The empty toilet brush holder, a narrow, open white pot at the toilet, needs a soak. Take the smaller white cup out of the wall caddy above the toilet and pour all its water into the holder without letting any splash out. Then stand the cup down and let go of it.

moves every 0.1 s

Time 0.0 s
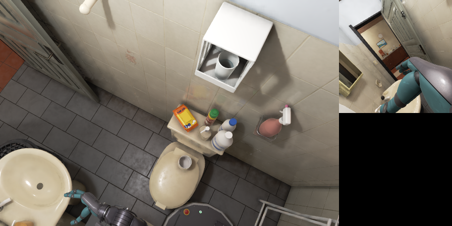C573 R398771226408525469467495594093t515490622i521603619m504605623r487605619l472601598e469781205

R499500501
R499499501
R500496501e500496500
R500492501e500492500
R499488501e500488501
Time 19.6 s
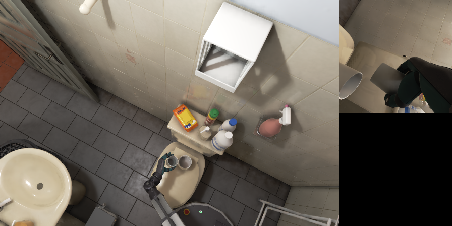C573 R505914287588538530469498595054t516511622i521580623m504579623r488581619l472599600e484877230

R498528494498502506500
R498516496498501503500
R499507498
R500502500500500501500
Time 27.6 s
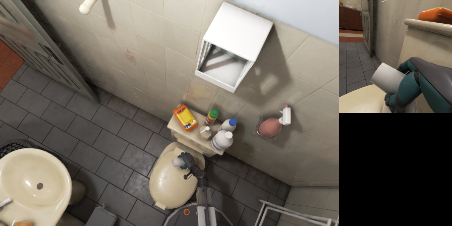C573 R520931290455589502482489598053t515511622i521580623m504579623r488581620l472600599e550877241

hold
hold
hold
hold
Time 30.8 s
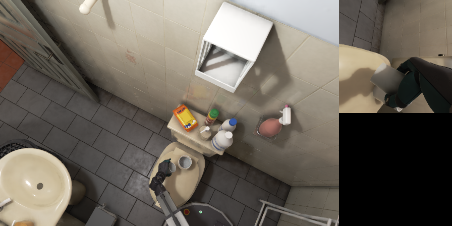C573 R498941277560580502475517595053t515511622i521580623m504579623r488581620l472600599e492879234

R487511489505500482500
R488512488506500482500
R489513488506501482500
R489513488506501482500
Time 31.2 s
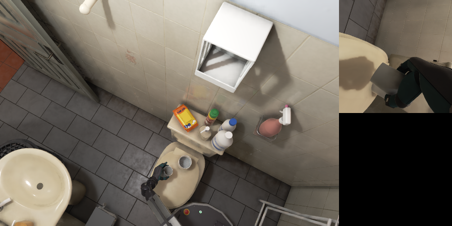C573 R494945272579561507481514597053t515511622i521580623m504579623r488581620l472600599e477891228

R490513488506500483500t502525495
R491513488507500483500
R492513489507500483500
R492516489507499483500
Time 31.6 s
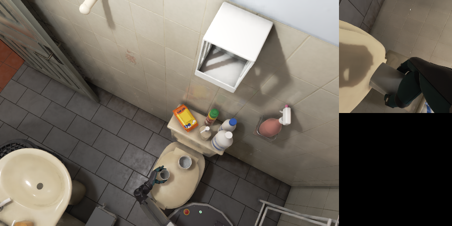C573 R491950267592537513483508598054t516511622i521580623m504579623r488581620l472600599e466907222

R493519488507499484500
R493522490507500486500
R495524492505500490500
R497521495502500494500
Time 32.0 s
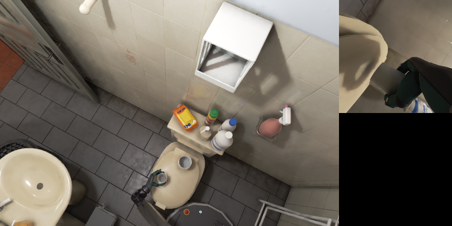C573 R488959263597519517483502599054t516511622i521580623m504579623r488581620l472600599e460926217

R499516498
R500513500500500499500
R500510500500500500500
R500508500t500525495m500492499
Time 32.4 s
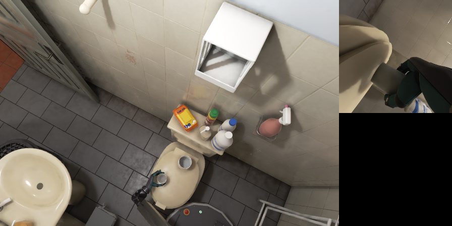C573 R489964262597517516483501599054t516511622i521580623m504579623r488581620l472600599e459933216

R500507501
hold
hold
hold
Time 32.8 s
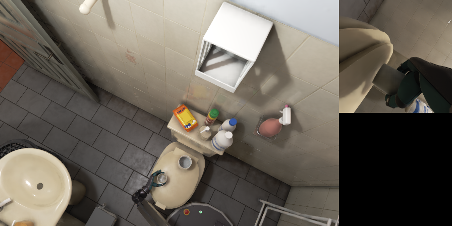C573 R489965262597517516483501599053t514511622i520580623m504579623r487581620l472600599e459934217

hold
hold
hold
hold
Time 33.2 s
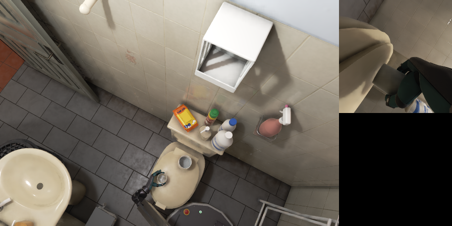C573 R489965262597517516483501599053t514511622i520580623m504579623r487581620l472600599e459934217

hold
hold
hold
hold
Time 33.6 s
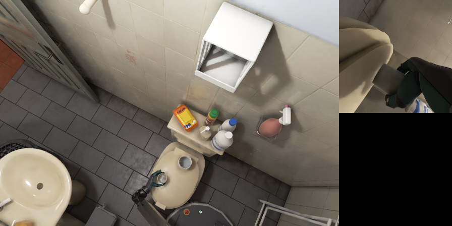C573 R489965262597517516483501599053t514511622i520580623m504579623r487581620l472600599e459934217

Rt504525495
hold
hold
hold
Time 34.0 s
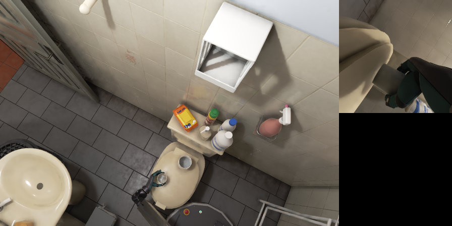C573 R489965262597517516483501599053t515511622i520580623m504579623r487581620l472600599e459934217

hold
hold
hold
hold
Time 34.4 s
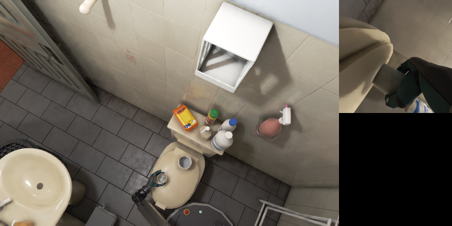C573 R489965262597517516483501599053t515511622i520580623m504579623r487581620l472600599e459934217

hold
hold
hold
hold
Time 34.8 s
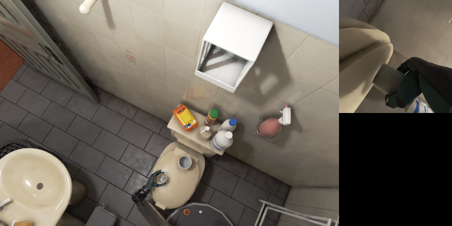C573 R489965262597517516483501599053t515511622i520580623m504579623r487581620l472600599e459934217

hold
hold
hold
hold
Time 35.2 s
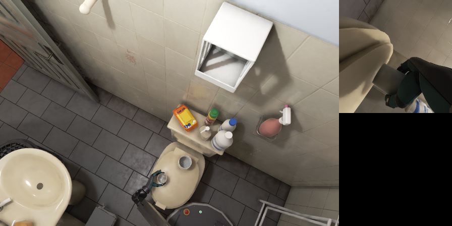C573 R489965262597517516483501599053t515511622i520580623m504579623r487581620l472600599e459934217

hold
hold
hold
hold
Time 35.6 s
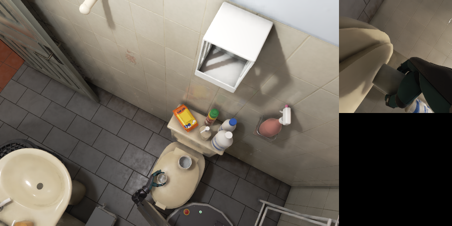C573 R489965262597517516483501599053t515511622i520580623m504579623r487581620l472600599e459934217

hold
hold
Rt505525495
hold
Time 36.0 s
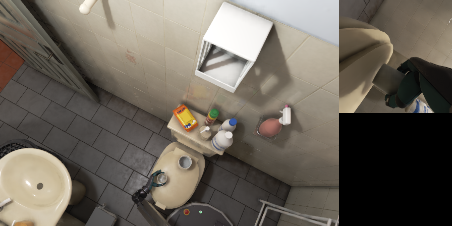C573 R489965262597517516483501599053t515511622i520580623m504579623r487581620l472600599e459934217

hold
hold
hold
hold
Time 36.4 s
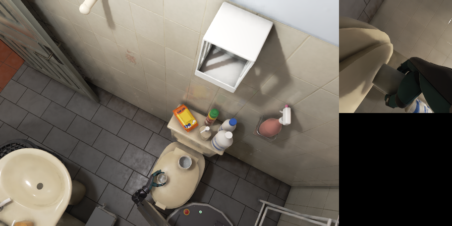C573 R489965262597517516483502599053t515511622i520580623m504579623r487581620l472600599e459934217

hold
hold
hold
hold
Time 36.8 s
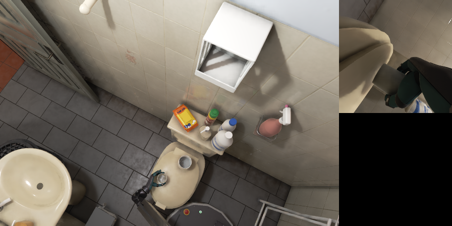C573 R489965262597517516483502599053t515511622i520580623m504579623r487581620l472600599e459934217

hold
hold
hold
hold
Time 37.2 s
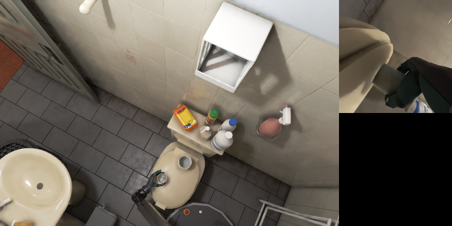C573 R489965262597517516483502599053t515511622i520580623m504579623r487581620l472600599e459934217

hold
hold
hold
hold
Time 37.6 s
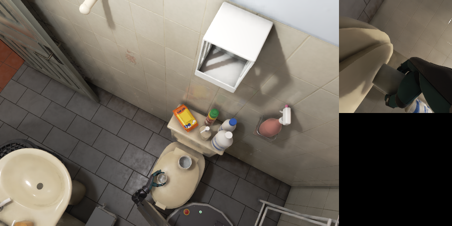C573 R489965262597517516483502599053t515511622i520580623m504579623r487581620l472600599e459934217

hold
hold
Rt503514498i500493500m500495499r500498500
Rt500501500i500499500m500499500r500499500
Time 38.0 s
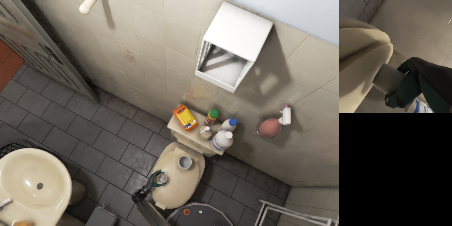C573 R489965262597517516483502599054t515511622i520581623m504580623r487581620l472600599e459934217

Rt500499500i500501500m500501500r500501500
hold
Rt501500500i500501500m500501500r500502500
R499501500t501499500i500501500m500501500
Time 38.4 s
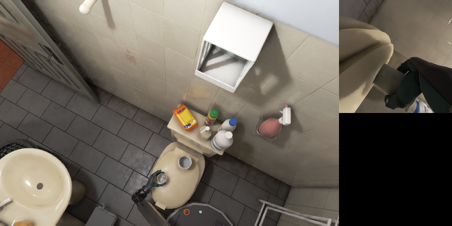C573 R489965262597518516483502599058t514509622i520582623m504581623r487583620l472600599e459934217

Rt501496500i500505500m500505500r500505500
Rt501492500i500509500m500510500r500508500
Rt500490500i501511499m500512500r500510500l500499501
Rt500490499i501510498m500512499r500511500l500501500
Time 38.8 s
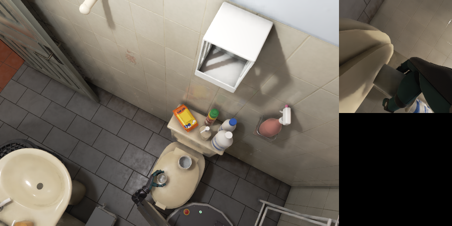C573 R488965262597518516483502599077t515500622i521592622m504592624r487592620l472600599e459934217

Rt500490500i501509498m500511500
Rt500491500i500509498m500511500r500508500l500502499
Ri500507498m500508500r500509500
hold
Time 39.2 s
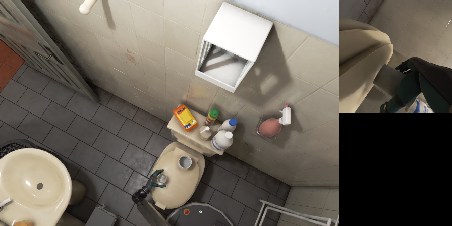C573 R488965262597518516483502599093t515490622i521602619m504604623r487604620l472602598e459934217

hold
hold
R498499500
R495497500
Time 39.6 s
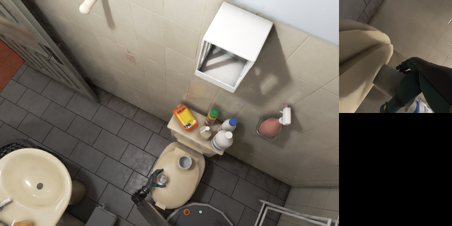C573 R488965262597518516483501599093t515490622i521603619m504605623r487606620l472602598e459934216

R488494498
R480489497
R476482496
R476473496
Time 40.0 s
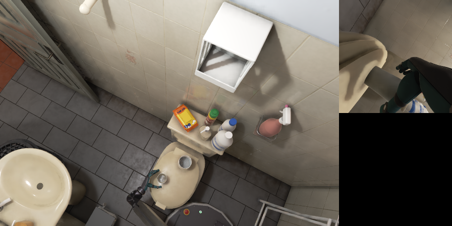C573 R479959261597518517483501599093t515490622i521603619m504605623r487606620l472602598e452930215

R478466497
R482460498
R486458498
R489462498
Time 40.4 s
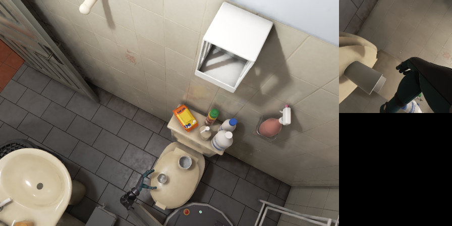C573 R472941259597518516483502599093t515490622i521603619m504605623r487606620l472602598e446914214

R492472499
R494482500
R496490500
R498496500
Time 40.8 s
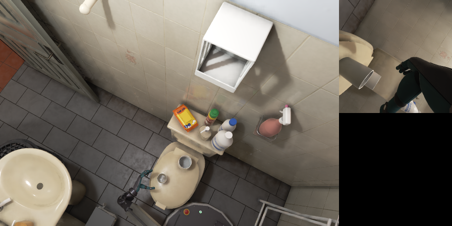C573 R470934259597518516483502599093t515490622i521603619m504605623r487606620l472602598e444906213

hold
hold
hold
hold
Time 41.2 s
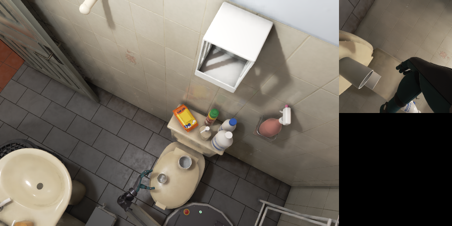C573 R470934259597518516483502599093t515490622i521603619m504605623r487606620l472602598e444906213

hold
hold
hold
hold
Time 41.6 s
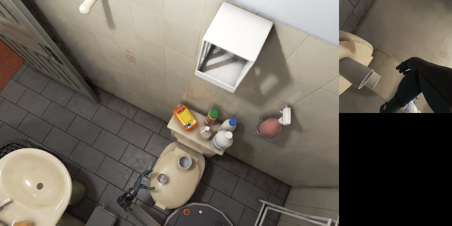C573 R470934259597518516483502599093t515490622i521603619m504605623r487606620l472602598e444906213

hold
hold
hold
hold
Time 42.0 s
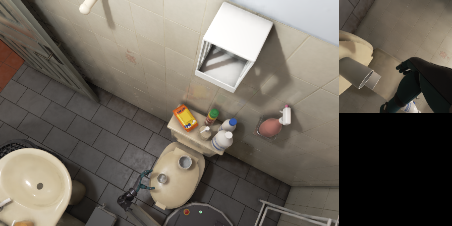C573 R470934259597518516483502599093t515490622i521603619m504605623r487606620l472602598e444906213

hold
hold
hold
hold
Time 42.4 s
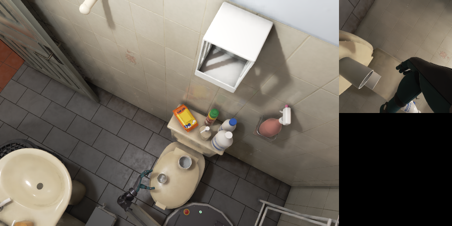C573 R470934259597518516483502599093t515490622i521603619m504605623r487606620l472602598e444906213

hold
hold
hold
hold
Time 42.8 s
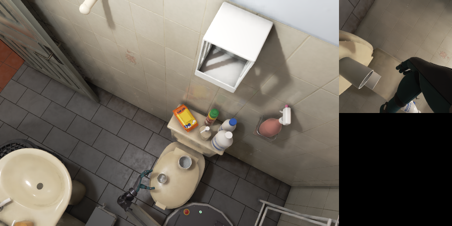C573 R470934259597518516483502599093t515490622i521603619m504605623r487606620l472602598e444906213

hold
hold
hold
hold
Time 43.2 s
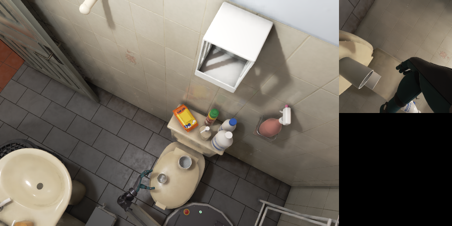C573 R470934259597518516483502599093t515490622i521603619m504605623r487606620l472602598e444906213

done
